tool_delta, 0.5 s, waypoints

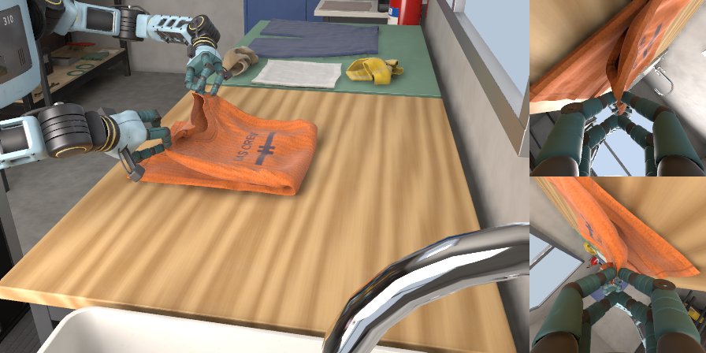R -203 395 899, 45 40 80, -74 67 8, 0, tips 19 -8 129, 19 7 128, -19 5 128, -19 -5 128. L -144 394 1168, 8 40 -91, 72 -66 -23, 0, tips 19 9 129, 19 -7 128, -19 -5 128, -19 5 128. Base. Camera 1335, 0 47 88, 100 1 0

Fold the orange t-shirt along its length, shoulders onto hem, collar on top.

R507531508503508470500t499520488i500470479m500471480r500528480 L507467507497508532501t500479488i500530479m500529478r500471478 B501500500
